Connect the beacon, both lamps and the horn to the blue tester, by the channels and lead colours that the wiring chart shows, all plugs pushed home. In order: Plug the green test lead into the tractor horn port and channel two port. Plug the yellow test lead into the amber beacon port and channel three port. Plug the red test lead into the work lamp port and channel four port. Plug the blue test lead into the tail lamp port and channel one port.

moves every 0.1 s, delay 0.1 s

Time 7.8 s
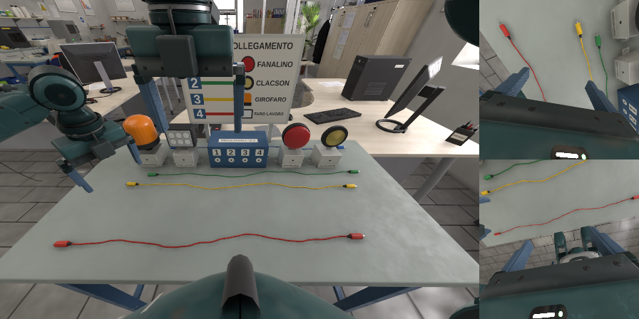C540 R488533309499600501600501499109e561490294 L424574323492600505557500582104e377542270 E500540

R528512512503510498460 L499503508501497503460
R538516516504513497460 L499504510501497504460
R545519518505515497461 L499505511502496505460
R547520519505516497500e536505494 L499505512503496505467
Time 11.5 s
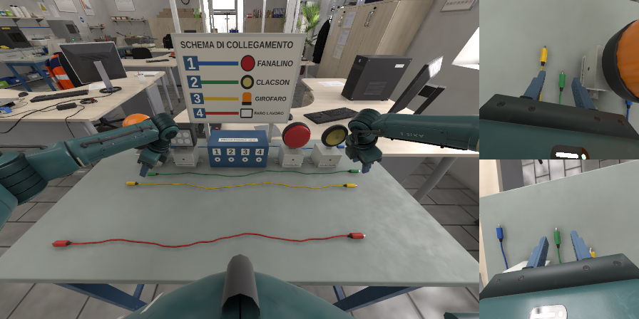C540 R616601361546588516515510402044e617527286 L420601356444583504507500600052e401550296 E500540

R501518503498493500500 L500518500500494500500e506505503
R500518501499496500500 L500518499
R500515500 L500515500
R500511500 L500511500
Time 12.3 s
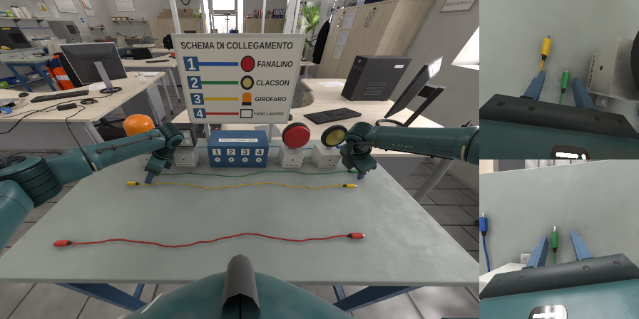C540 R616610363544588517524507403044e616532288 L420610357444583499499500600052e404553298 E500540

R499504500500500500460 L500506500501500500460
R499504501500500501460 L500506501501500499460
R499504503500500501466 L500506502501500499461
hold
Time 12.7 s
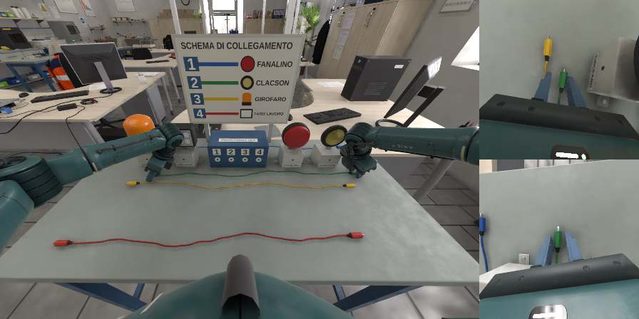C540 R616610362544588517524507403020e616532288 L420610356444583499499501600025e405554299 E500540

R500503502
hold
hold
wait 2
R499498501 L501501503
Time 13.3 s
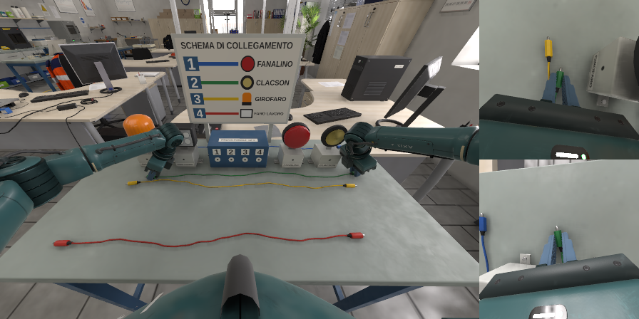C540 R616610363544588517524507403013e616532288 L420610356444583499499500600013e404554299 E500540

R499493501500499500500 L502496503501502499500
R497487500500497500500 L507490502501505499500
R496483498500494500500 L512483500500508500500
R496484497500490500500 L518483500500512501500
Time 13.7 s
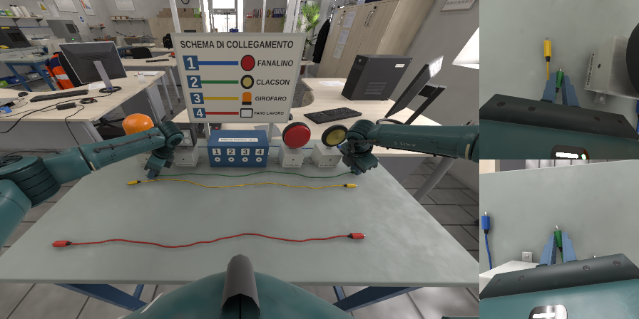C540 R615607362544588518526507404013e617531287 L421608356445583502502499600013e404553298 E500540

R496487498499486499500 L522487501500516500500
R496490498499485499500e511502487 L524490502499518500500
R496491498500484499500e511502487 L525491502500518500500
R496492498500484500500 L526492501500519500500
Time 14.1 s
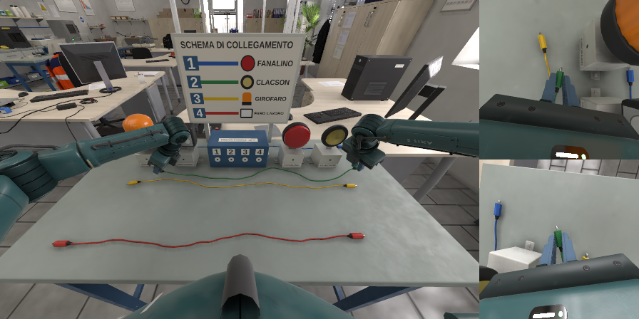C540 R613601361540588527546506412013e622529280 L431601357446583516528500596013e405550299 E500540

R495492498499484500500 L526493501500519500500
R495493498499484499500 L526493501500519500500e503493503
R495494498500485499500 L526494501500519500500
R495495497500485500500 L526494501500519500500
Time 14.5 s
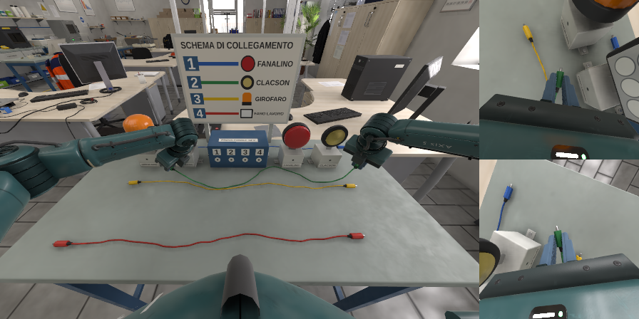C540 R611598360534588534564504424013e625529277 L441598357452583529551500586013e405548300 E500540

R494495497499484500500 L527496501500519500500
R495496497499484500500 L527496501500518500500
R495497497499484499500 L527497501500518500500
R495497497500484499500 L527497501500519500500
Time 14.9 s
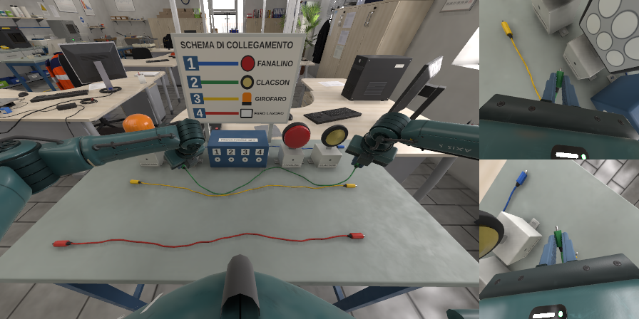C540 R609596359526588540580503441013e628529271 L453596357462583541573500569013e407547301 E500540

R494498497500485500500 L527498500500519500500e503496502
R494499497499485500500 L527498500500519500500e505496503
R494499497499484499500 L527499500500519500500e505496503
R495500497500484499500 L527500500499519500500
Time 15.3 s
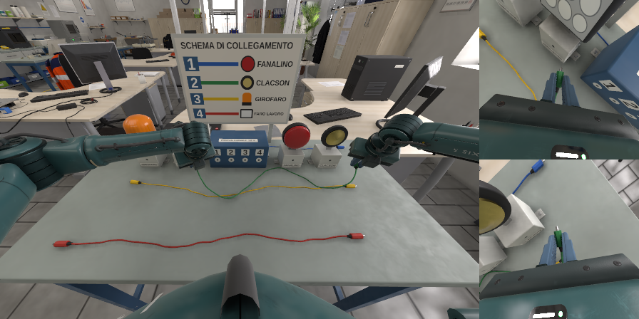C540 R607595358517588545592502461013e630530267 L465595357474582551589500545013e409546302 E500540

R495500497500484500500 L527500499499519499500
R494501496499484500500 L527501499500518499500
R494502497499485500500 L526502499500517500500
R495502497500488500500 L522502500500515500500
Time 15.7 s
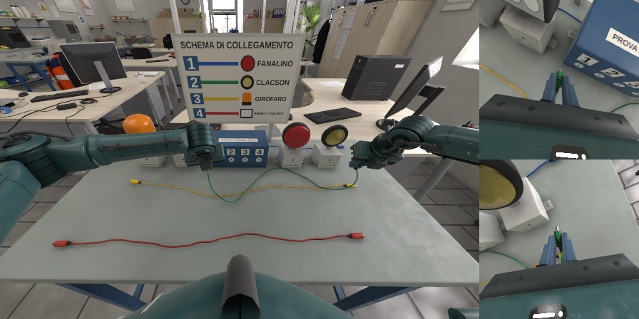C540 R604595356507588547599501484013e632531263 L477595357490583555598499518013e411545303 E500540

R497502498500491500500 L517502500500512500500
R498501498500494499500 L510501500500507500500
L504501500500503500500
R500500500500499500500
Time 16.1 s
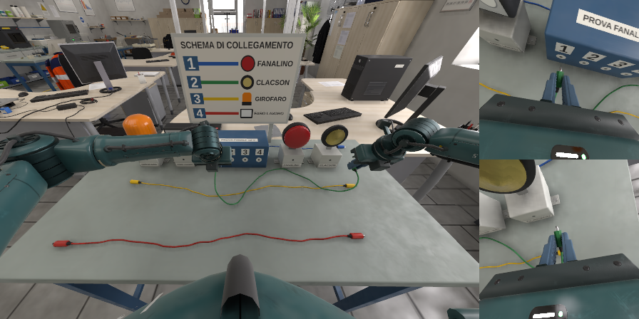C540 R603595355500588547600500499013e633532262 L484595357500583556600500501013e412546304 E500540

hold
hold
hold
R494501502 L506500501
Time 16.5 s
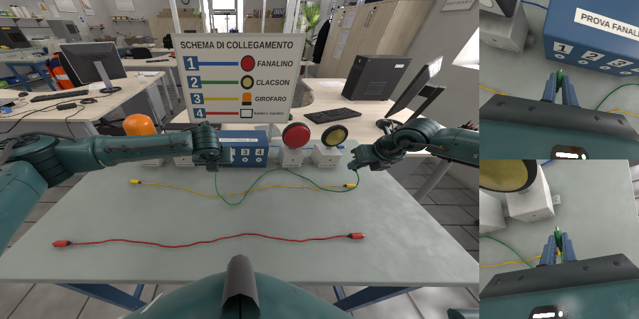C540 R603595355500588547600500500013e633532261 L484596357500583556600500500013e412546304 E500540

R487501504499500500500 L513501502
R481502506e493492516 L521502503e519499509
R478503508 L524504506499500500500e523500509
R480507510 L521507509e523503508
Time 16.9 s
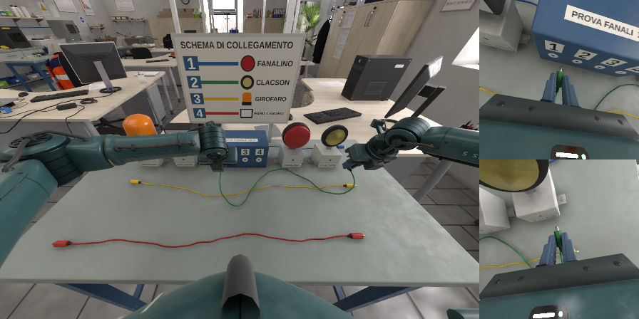C540 R597596357500588547600500500013e630530267 L491596358500583556600500500013e420546307 E500540

R486511511 L514511510e516504505
R493508512 L507508511e511504503
R497504512 L503504511
R499502511 L501501511
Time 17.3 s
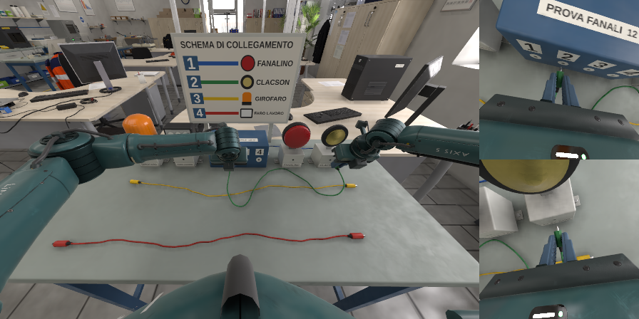C540 R592599361500589547600500500013e627530272 L496600362500583555600500500013e425547308 E500540

R500500511 L500500511
R500499511 L499500512
R500499513 L499500514
R501498514 L499500515
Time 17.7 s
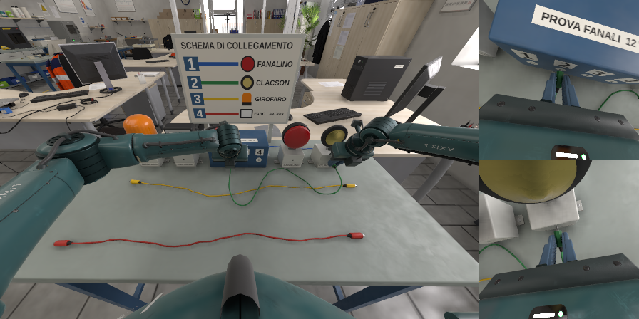C540 R591600366500589545600500500013e624530278 L496600366500584554600500500013e427548309 E500540

R501498513 L500500513
R501498511
L499500514
hold
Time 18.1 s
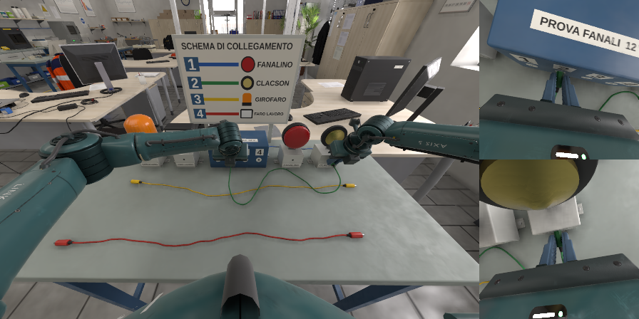C540 R591601368500590545600500500013e624530279 L497600367500585553600501500013e427548310 E500540

hold
R500499504 L500500506
R500500500 L500499500
R500500499 L500499499
L500499499
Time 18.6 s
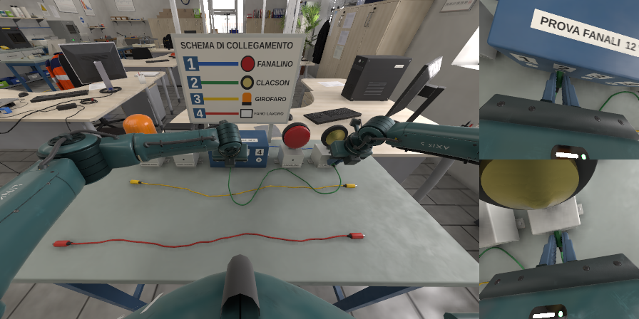C540 R591600366500589546600500500013e625530277 L496600366500584555600500500013e426548309 E500540

R500499499
hold
hold
hold
R500499499499500500511 L500499499500500500511
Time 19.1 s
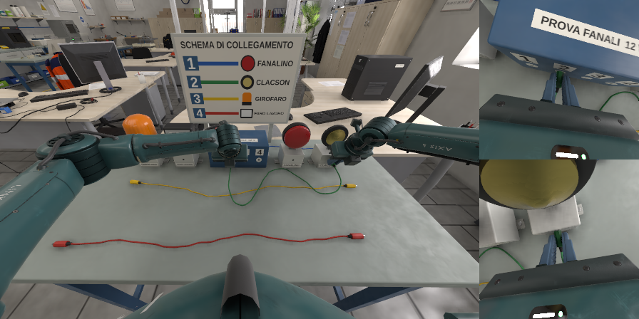C540 R591600366500588547600500500013e625530276 L496600365500583555600500500013e426548308 E500540

hold
hold
hold
R500498499500500500514 L500498499500500500514
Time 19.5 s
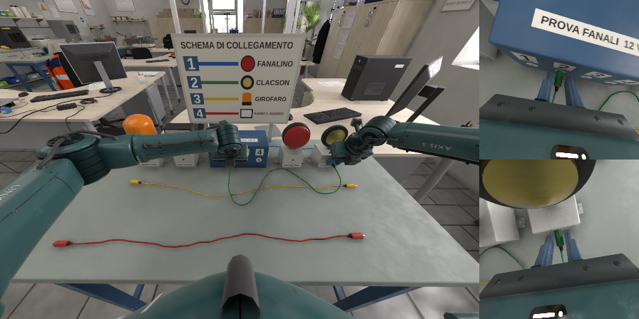C540 R591600366500589546600500500024e625530277 L496600365500583555600500500024e426548308 E500540

R500493496 L500492496
R501486493500502500500 L497486493500498500500
R501482490500504499500 L492482491500496500500e493489499
R502482490500508500500 L484483491500492500500e490488498
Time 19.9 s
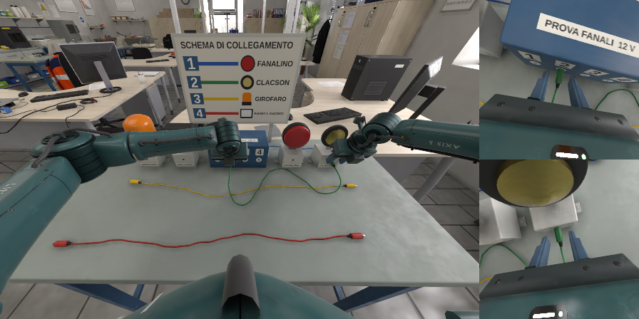C540 R591596364501589546600500498038e626529275 L495596363499583555600500502038e425547308 E500540

R504488491500513500500 L474488492500487499500e486493496
R505493493500517500500 L467493494499484499500e482497494
R505496493500518499500 L464497495499482499500e484499494
R505497493500519499500 L462499495499481499500e485499494
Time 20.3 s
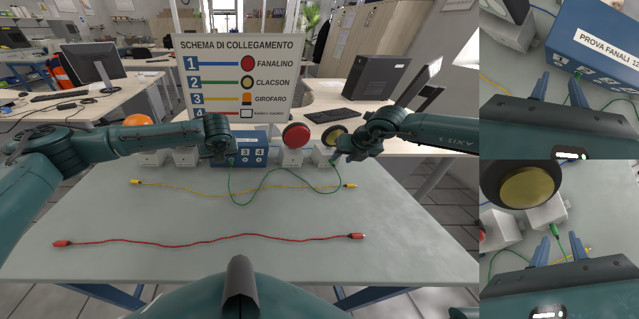C540 R593591360512589545597500474038e626527273 L482591360488584553597498525038e417543306 E500540

R505498493500519500500 L462500494499481499500
R505499493500520500500 L461501494499481499500
R505499494500520500500e494492507 L462501495499480499500
R505500493500519500500e494495508 L462502495499480499500
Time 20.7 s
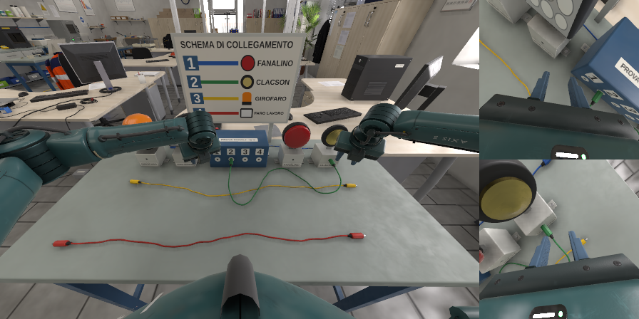C540 R596590357524589539585500447038e625524275 L465591358475585546586497552038e410544303 E500540

R505500493500519499500e495497507 L462502494499481500500
R505502492500519499500 L462502494498481500500
R504501493500519500500 L463503494499481499500
R504502493500519500500 L463504494499481499500
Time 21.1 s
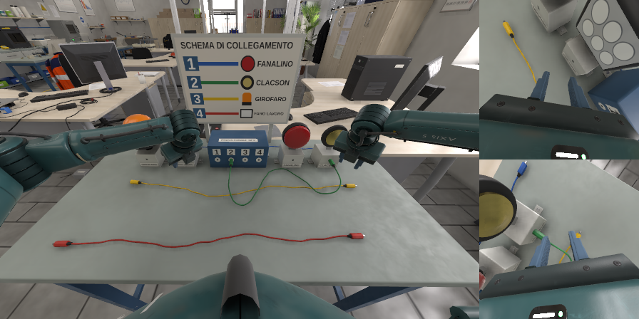C540 R598591354535588531566500425038e623524278 L448592355464586536567498574038e403545298 E500540

R504503492500519500500 L463504493499481499500
R504504492499519500500 L463504494499481499500e485499489
R504504492499519499500 L463505494499481499500
R504504492500519499500 L463505494499481499500
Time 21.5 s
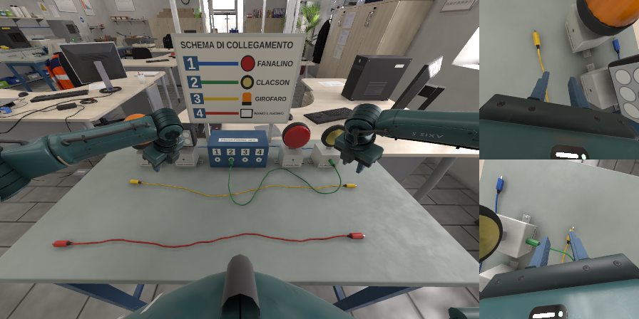C540 R599592351542589521545500411038e621524281 L434593353457587525546498589038e398545295 E500540

R504504492500519500500 L464506493499481499500
R504505492500519500500e494499507 L464507493499481500500
R503506493500519500500 L465508494499482500500
R503506493500517499500 L468507494499483499500
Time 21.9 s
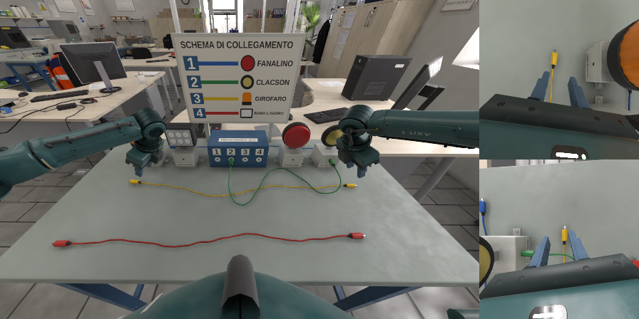C540 R601594347546588506514500401038e618524284 L417597350453588508516499599038e392547289 E500540

R502505494500513500500 L475506495499486499500
R501503496500509500500 L483504497500491500500
R501502498500505500500 L491502498500496500500
R500501499500502500500 L496501499500498500500
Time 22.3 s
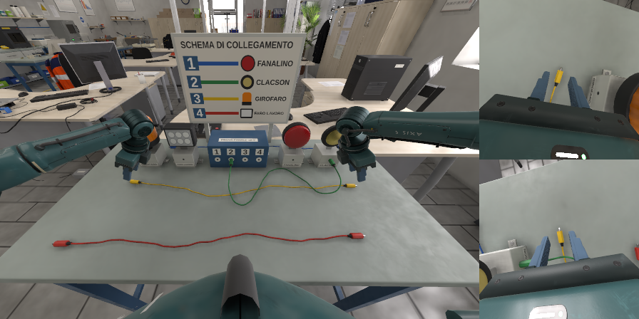C540 R602596345547588500500500400038e617525286 L409599348453588501502500600038e390548287 E500540

L499500500
hold
hold
hold
R501507501 L500504501500503500500
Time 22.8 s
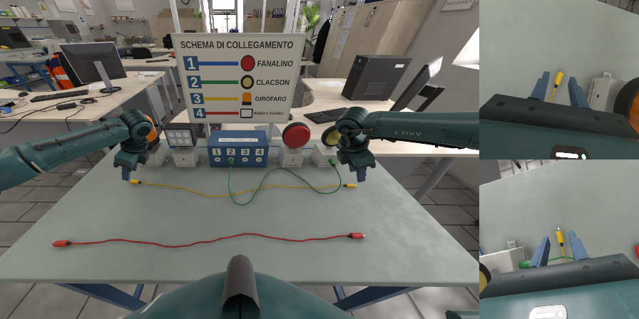C540 R602596345547588499499500400038e617525286 L408599348453588500500500600038e390548287 E500540

R501514501 L500510501500505500500
R501522501500499500500 L500516501500507500500e497502496
R501526501 L500520501500508500500e497502496
R501525501 L500520501500506500500
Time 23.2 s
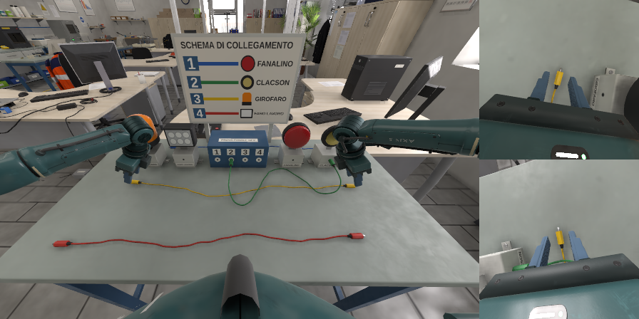C540 R602603345547588500500500400038e616528287 L408604349453588504509500600038e389549286 E500540

R501520501 L500517500500504500500
R500513500 L500511500
R500507500 L500507500
L500504500
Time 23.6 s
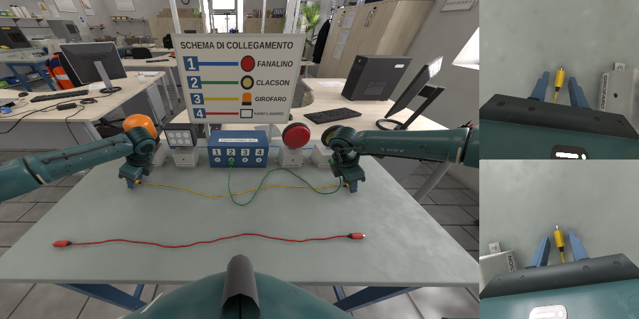C540 R602611346547588500500500400037e615531289 L408610349454588507514500599038e389551286 E500540

hold
R500503500500500500463 L500502501499500500462
hold
L500502500
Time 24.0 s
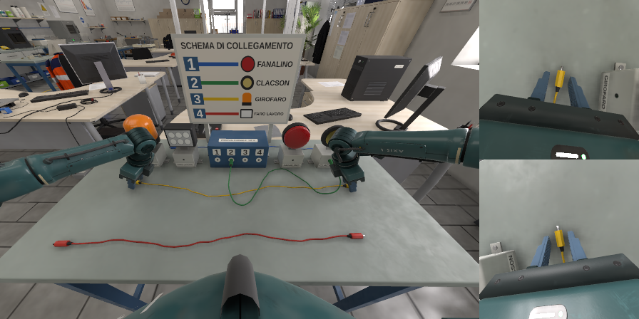C540 R602611346547588501500501400029e615532289 L408610349453588507514500599032e389551286 E500540

hold
hold
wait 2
R501503499499500500500
hold
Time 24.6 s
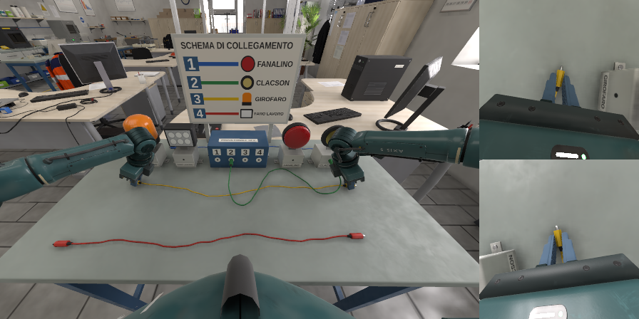C540 R602611346547588501500501400013e615532289 L408610349454588507514500599013e389551286 E500540

hold
R501499498 L500500499
R500493498 L500498499
R499482500 L501493500500500500500
R497475501500499500500 L501488500
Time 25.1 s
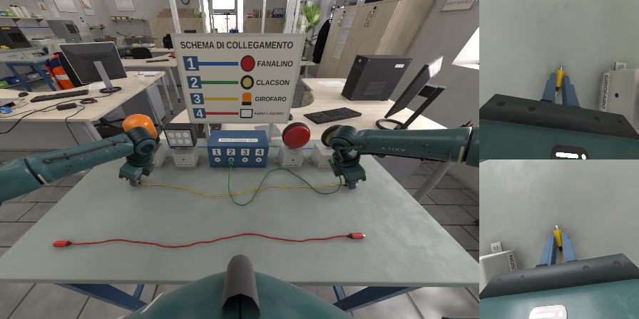C540 R602607346547588500500500400013e616530288 L408609349453588506514500599013e389551286 E500540

R492475501500496500500 L501487501500503500500
R486478502500492500500 L500487502500507500500
R478484503500488500500 L498488502500511500500
R471488505500484500500 L496489503500515500500
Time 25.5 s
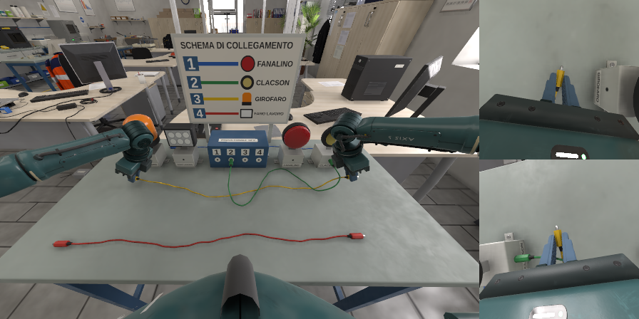C540 R598599346547588504508500400013e616527287 L409604349454588510521500598013e388549285 E500540

R468492506499482500500e489490508 L496490504500517500500
R467493506500482500500e489491508 L496491504500517500500
R466494505500481500500 L496492503500517500500
R466495505500481501500 L496493503500517500500
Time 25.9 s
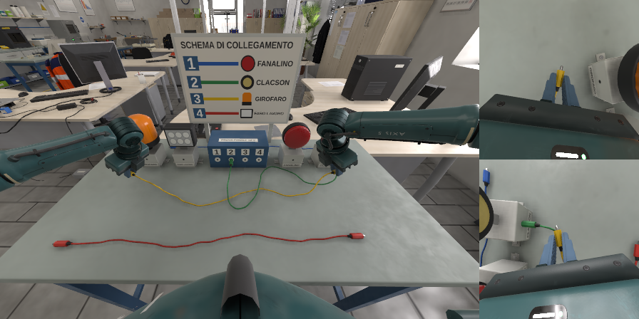C540 R582595349544588518538500407013e611523291 L407600351458588522547500588013e383546279 E500540

R466496506500481501500 L497493504500517500500
R467497505500482500500 L497494504500517499500
R466498505500482500500 L497494503500517499500
R465498505500481500500 L497495503500517500500
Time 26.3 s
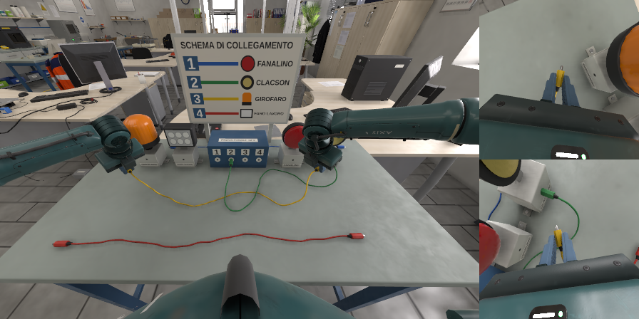C540 R569593351538588528559500419012e607522293 L405597352465588531566500575013e381545275 E500540

R466498505500481500500 L497496503500517500500
R467499505500481501500 L497497503500517500500e493494488
R465500504500481501500 L497497502500517500500
R465500504500481500500 L497497503500517500500
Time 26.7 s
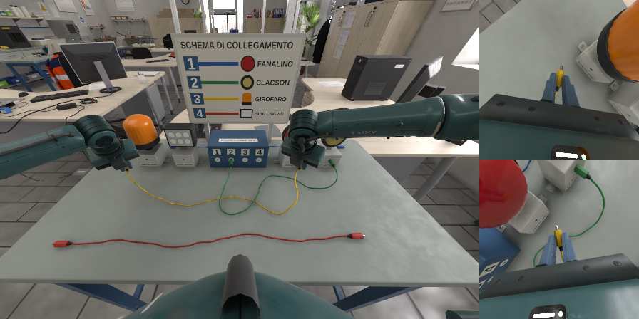C540 R554593353528588537580500440012e602521297 L404595354474588539583500556013e377544270 E500540

R466501505500482500500e484497508 L497499503499517500500
R466501505500482500500 L497499502500517500500
R465502504500481500500 L498499502500518500500
R465503504500481501500 L498500502500517500500
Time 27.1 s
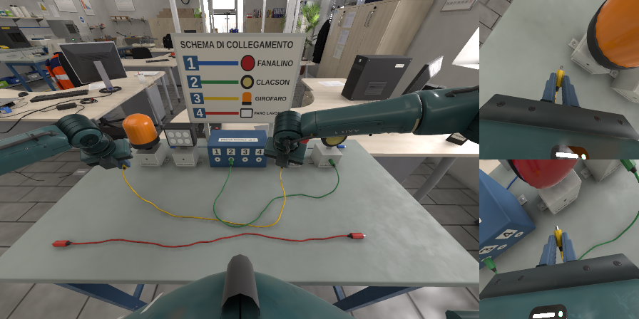C540 R538593354517588544593499464012e595520301 L403594355485588545595500532013e375543265 E500540

R466504504500482501500 L498501502500517500500
R467504504500482500500 L497502502500516500500
R472504502500485500500 L497502502500514500500
R479503502500489501500 L498502501500510500500
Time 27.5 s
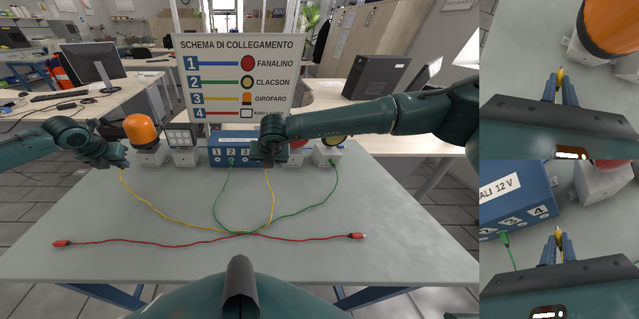C540 R523594356504588547600499493012e588522305 L402595356497588547600500506013e373543261 E500540

R488502501500493501500 L499501500500506500500
R494501501 L500500500500503500500
R498500500500499500500
hold
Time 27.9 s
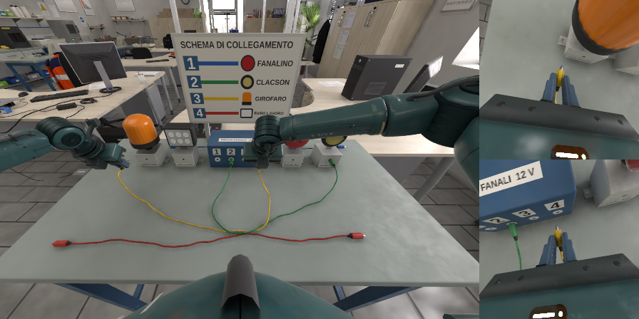C540 R519595356500588547600500499012e586523305 L402595356500588547600500500013e373543260 E500540

hold
hold
hold
R494501502 L506501501
R487502503 L513502503
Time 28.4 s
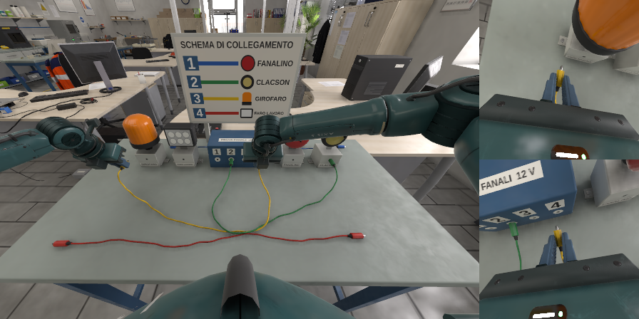C540 R519595356500588547600500500012e586523305 L402595356500588547600500500013e373543260 E500540

R480504505501500500500 L519503505
R477506507 L522504507
R480509509 L520508510e508500518
R486511511 L514511511
